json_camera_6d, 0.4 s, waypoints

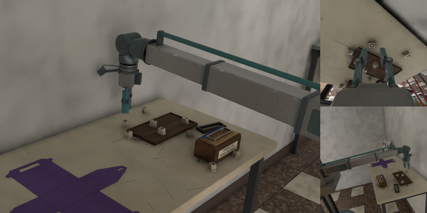R -118 1 1508, -7 92 38, 11 -37 92, 34. Base. Camera 659, 8 -92 -38
{"arm": {"position": [-0.118, 0.001, 1.508], "rotation": [-0.992, -0.107, 0.072, 0.108, -0.374, 0.921], "gripper": 0.034}, "base": [0.000, 0.000, 0.000]}

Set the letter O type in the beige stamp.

{"arm": {"position": [-0.128, 0.046, 1.520], "rotation": [-0.991, -0.110, 0.073, 0.110, -0.372, 0.922], "gripper": 0.034}, "base": [0.000, 0.000, 0.000]}
